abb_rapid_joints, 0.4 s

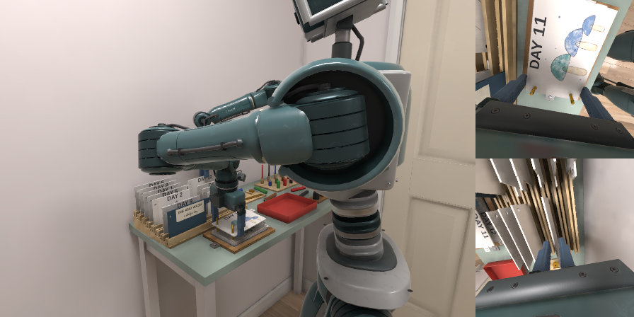R joints 107 57 -122 91 -81 72 -33, 485 -350 146, 0 -1 -100, 90 -44 0, 17. L joints 80 -9 -107 88 78 -71 -18, 321 -138 52, 2 -6 -100, -87 48 -5, 104. Torso joints 479. Base. Camera 62 627 452, 27 -93 -23, -96 -28 -1
T_ROB_R: MoveAbsJ [106.5,56.6,-122.4,91.4,-81.1,71.9,-33.2], vmax, fine, tool0;
T_ROB_R: g_MoveTo 17.0;
T_ROB_L: MoveAbsJ [79.9,-8.9,-107.4,88.3,78.1,-70.8,-18.3], vmax, fine, tool0;
T_ROB_L: g_MoveTo 104.5;
Set_torso [479.0];
Set_base [0.0,0.0,0.0];

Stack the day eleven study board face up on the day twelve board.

T_ROB_R: MoveAbsJ [105.8,56.5,-122.5,91.2,-81.4,71.2,-32.7], vmax, fine, tool0;
T_ROB_R: g_MoveTo 1.6;
T_ROB_L: MoveAbsJ [77.9,-12.1,-108.9,82.6,79.5,-72.9,-20.6], vmax, fine, tool0;
T_ROB_L: g_MoveTo 110.0;
Set_base [-0.2,0.1,0.0];
